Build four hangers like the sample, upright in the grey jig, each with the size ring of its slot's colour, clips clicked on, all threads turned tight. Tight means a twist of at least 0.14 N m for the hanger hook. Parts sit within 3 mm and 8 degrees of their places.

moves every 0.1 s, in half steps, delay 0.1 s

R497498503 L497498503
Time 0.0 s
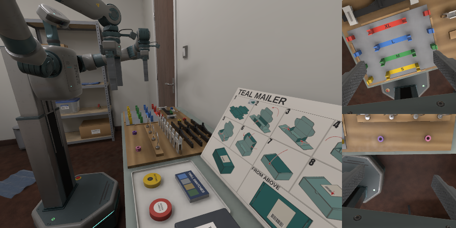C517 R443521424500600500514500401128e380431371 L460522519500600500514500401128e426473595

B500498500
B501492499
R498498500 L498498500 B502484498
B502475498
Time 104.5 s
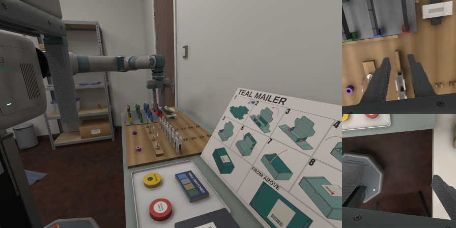C517 R459521297500600500506500400128e393431248 L482563478500600500595500531034e418495534

L513500433
L508500453
L504500474
hold
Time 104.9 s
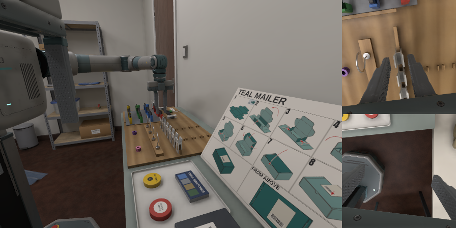C517 R459521296500600500506500400128e393431248 L485563465500600500595500531034e427495527

hold
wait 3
L497498503
L497500503
hold
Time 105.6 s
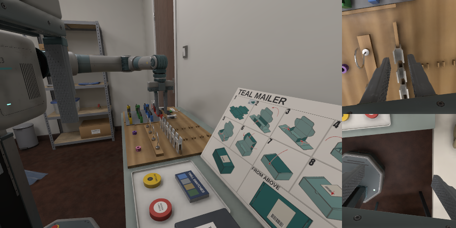C517 R459521297500600500506500400128e392431248 L486564463500600500595500531034e427496526

hold
hold
L498518502
L498538502
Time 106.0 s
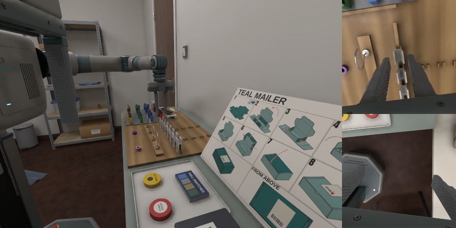C517 R459521297500600500506500400128e392431248 L486564464500600500595500531034e427496526

L497550503500502500500
L498548500
L498536500
L498524498
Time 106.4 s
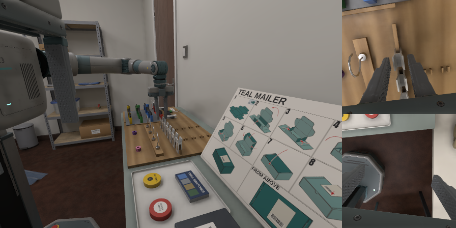C517 R459521297500600500506500400128e393431248 L486572464500600500595500530034e427499526

L498512498
hold
hold
hold
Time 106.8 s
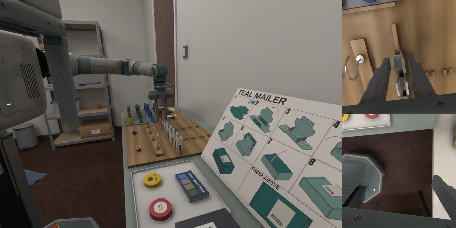C517 R459521297500600500506500400128e392431248 L485574464500600500595500530034e427501526

L498498500500500500467
hold
hold
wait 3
L498480500
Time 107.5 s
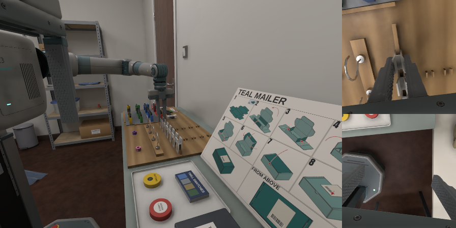C517 R459521297500600500506500400128e392431248 L485574464500600500595500530020e427501526

L498460500
L498430502
L496412509e501454504
L494408536
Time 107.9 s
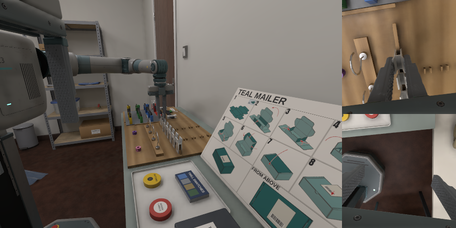C517 R459521297500600500506500400128e392431248 L485567464500600500595500530020e427499526

L489420568
L486450600
L484478619
L485498624
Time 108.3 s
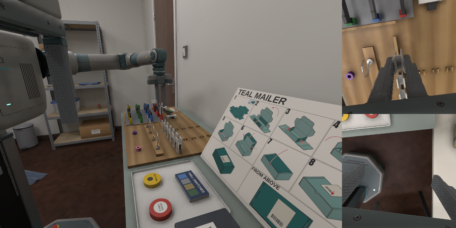C517 R459521296500600500506500400128e393431248 L484555475500600500595500530020e422492531

L486504620
L487504604502498500500
L487504587
L490502564
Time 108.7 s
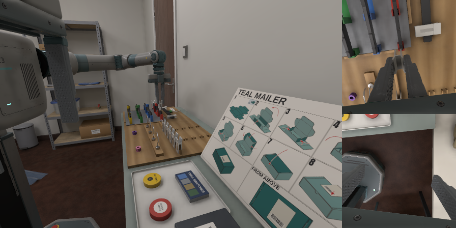C517 R459521297500600500506500400128e392431248 L482556494500600499595500530020e411493539

L492502547
L496500526
hold
hold
